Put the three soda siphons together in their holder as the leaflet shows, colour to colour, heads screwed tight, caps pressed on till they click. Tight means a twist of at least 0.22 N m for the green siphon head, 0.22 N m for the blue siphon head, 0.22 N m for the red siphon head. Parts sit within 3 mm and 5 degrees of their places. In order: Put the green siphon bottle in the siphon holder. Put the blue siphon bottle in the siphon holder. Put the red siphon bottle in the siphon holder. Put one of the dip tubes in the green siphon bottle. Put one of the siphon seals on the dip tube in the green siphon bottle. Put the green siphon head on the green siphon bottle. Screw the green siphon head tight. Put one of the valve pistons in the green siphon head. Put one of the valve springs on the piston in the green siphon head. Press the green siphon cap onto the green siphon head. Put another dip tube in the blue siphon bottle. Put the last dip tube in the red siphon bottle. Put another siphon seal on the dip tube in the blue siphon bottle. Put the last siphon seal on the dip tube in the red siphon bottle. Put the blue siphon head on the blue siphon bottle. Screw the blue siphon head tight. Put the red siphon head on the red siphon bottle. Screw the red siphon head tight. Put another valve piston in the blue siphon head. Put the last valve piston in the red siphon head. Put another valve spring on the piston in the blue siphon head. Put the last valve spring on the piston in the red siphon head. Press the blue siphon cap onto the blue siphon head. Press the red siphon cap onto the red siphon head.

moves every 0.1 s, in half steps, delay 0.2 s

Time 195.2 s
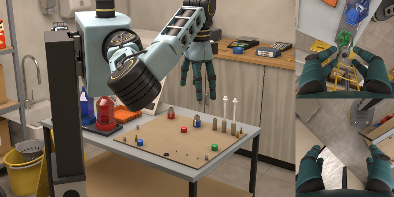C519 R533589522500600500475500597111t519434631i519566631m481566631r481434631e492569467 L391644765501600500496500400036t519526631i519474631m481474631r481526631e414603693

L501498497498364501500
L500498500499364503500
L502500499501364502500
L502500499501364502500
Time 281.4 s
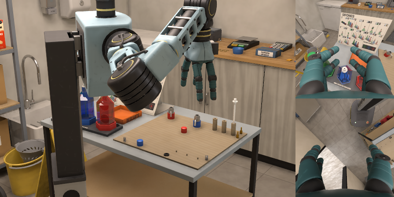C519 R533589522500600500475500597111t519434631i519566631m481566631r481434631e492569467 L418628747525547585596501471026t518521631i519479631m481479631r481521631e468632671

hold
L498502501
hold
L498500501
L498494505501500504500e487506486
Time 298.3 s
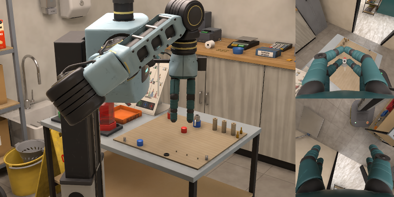C519 R520589486500600500510500600111t519434631i519566631m481566631r481434631e463569449 L505611721582557494492500400000t518505630i519492630m481488632r481512631e450617659

L361478521500476500500
L363482520500476500500
L363484520500478500500
L371484518500478500500
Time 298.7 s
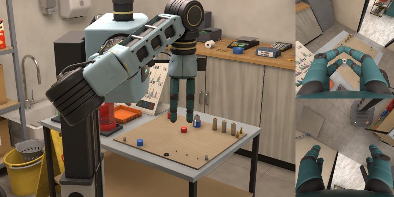C519 R520589486500600500510500600111t519434631i519566631m481566631r481434631e463569449 L482607725582557505506500400000t518505630i519492630m481488632r481512631e440609654

L381486516501480502500
L405490512501484502500
L434494510499488503500
L462498507
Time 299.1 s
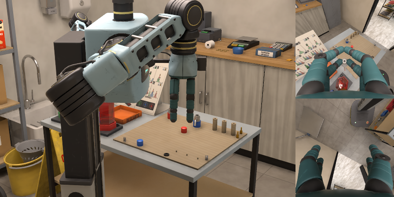C519 R520589486500600500510500600111t519434631i519566631m481566631r481434631e463569449 L460605729581557515518500402000t518505630i519492630m481488632r481512631e436603654

L480500505
L492500503500498500500
hold
L500500500
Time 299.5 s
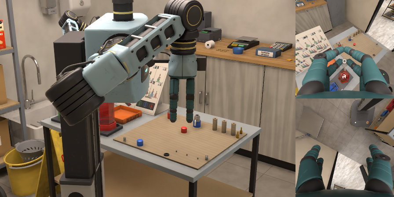C519 R520589486500600500510500600111t519434631i519566631m481566631r481434631e463569449 L453604730580557517521500402000t518505630i519492630m481488632r481512631e435601654

hold
hold
hold
hold
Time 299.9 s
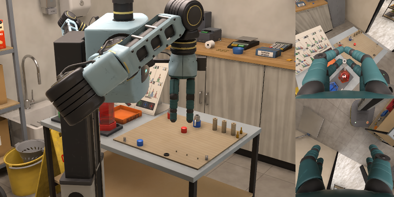C519 R520589486500600500510500600111t519434631i519566631m481566631r481434631e463569449 L453604730580557518522500402000t518505630i519492630m481488632r481512631e435601654

hold
L504500501
L506502500
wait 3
L497500499
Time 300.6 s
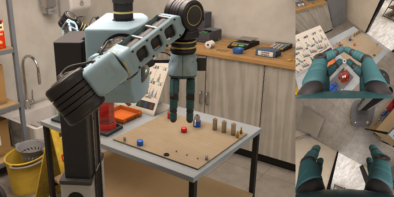C519 R520589486500600500510500600111t519434631i519566631m481566631r481434631e463569449 L453604730580557518522500402000t518505630i519492630m481488632r481512631e435601654

L491500499
L480502496503500501500
L473504495
L470508493
L473512495502500499500
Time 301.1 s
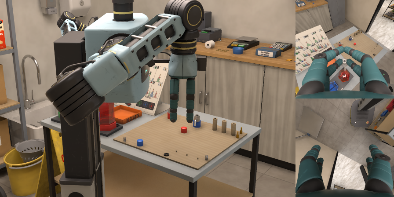C519 R520589486500600500510500600111t519434631i519566631m481566631r481434631e463569449 L450605730580557518522501402000t518505630i519492630m481488632r481512631e434600654

L482516496
L491520499
L497528499
L502538499
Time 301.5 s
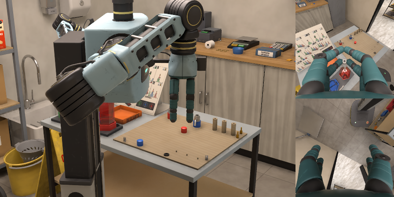C519 R520589486500600500510500600111t519434631i519566631m481566631r481434631e463569449 L446607729580556519522501402000t518505630i519492630m481488632r481512631e434600653

L502554499
L503566501
L503580501
L503588501
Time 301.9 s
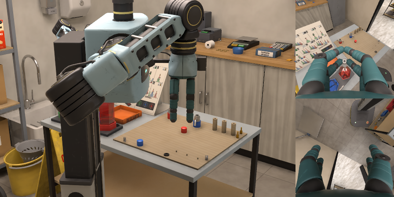C519 R520589486500600500510500600111t519434631i519566631m481566631r481434631e463569449 L446615729580556519522501402000t518505630i519492630m481488632r481512631e435603652

L502592499
L502594499501498502500
L502594499
L502594499
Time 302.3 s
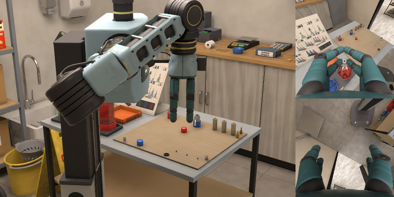C519 R520589486500600500510500600111t519434631i519566631m481566631r481434631e463569449 L446628729581556519522501402000t518505630i519492630m481488632r481512631e437606652

L502586499
L500576500
L500558500
L502542499
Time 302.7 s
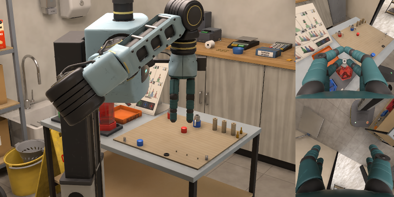C519 R520589486500600500510500600111t519434631i519566631m481566631r481434631e463569449 L446645729580556520523502403000t518505630i519492630m481488632r481512631e440610652

L503526501
L503514501
hold
hold
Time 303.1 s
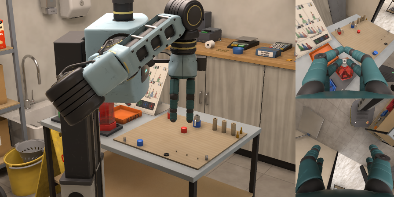C519 R520589486500600500510500600111t519434631i519566631m481566631r481434631e463569449 L446650729580556520523502403000t518505630i519492630m481488632r481512631e441611653

hold
Lt500499500i500503499r500495498
Lt500508503i500494502m500498501r500503501
Lt500525506i500475506m500479504r500520504
Lt500545504i500458505m500467504r500535505
Lt500547500i500456501m500456501r500548499
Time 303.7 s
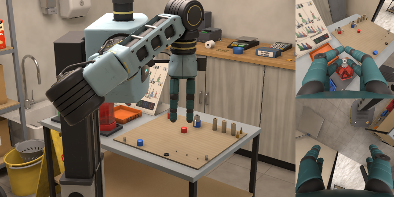C519 R520589486500600500510500600111t519434631i519566631m481566631r481434631e463569449 L446651729580557520523502403003t518509632i519489631m481487632r481513632e441611653

Lt500531497i500464496m500462496r500538496
Lt500521495i500476495r500524495
Lm500487496
hold
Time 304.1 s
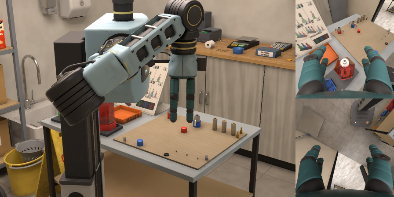C519 R520589486500600500510500600111t519434631i519566631m481566631r481434631e463569449 L446651729580557520523502403098t518558634i519443634m481443634r481559634e441611653

Lt500502499i500498499r500502499
Le493492498
Le483482493
Le473470490
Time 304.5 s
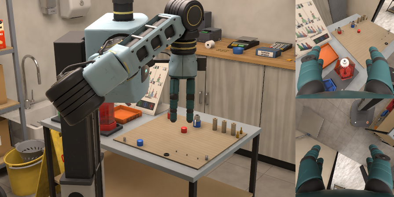C519 R520589486500600500510500600111t519434631i519566631m481566631r481434631e463569449 L446651729580557520523502403112t518566631i519434632m481434632r481565631e441611653

L497498499t500489500i500510500m500510500r500490500e473468490
L493490498t500488500i500512500m500512500r500488500e478474493
L494480496501500502500t500489499i500510499m500510499r500489499
L500470494499502504500t500490499i500509499m500509499r500490499
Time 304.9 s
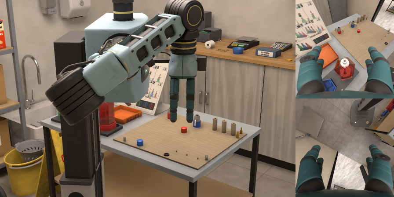C519 R520589486500600500510500600111t519434631i519566631m481566631r481434631e463569449 L446650729580557520523502403100t518558632i519441632m481441632r481559632e437606652

L514470491498502507500t500489499i500510499m500510499r500489500
L536480487496502512500t500488493i500511497m500511497r500488494
L564498482495504517500t500486487i500512491m500512491r500487489
L591518477495506521500t500484483i500515485m500515485r500483483e511530452
